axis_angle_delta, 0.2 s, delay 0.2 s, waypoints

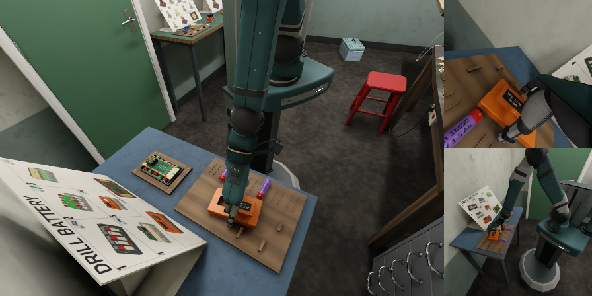R 359 -354 26, -4 -3 -100, 67 -74 0, 61, tips 15 -5 124, 15 98 125, 6 43 74. Base. Camera 589 -467 522, -64 26 -72, 44 89 -8

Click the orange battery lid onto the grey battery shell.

position: 0.0 0.0 0.0; rotation: -0.37 -0.76 -0.53 0.2; gripper: 3.4; thumb: 0.0 1.2 0.0; index: 0.0 -1.2 0.0; middle: 0.0 0.0 0.0
base: 0.0 0.0 0.0
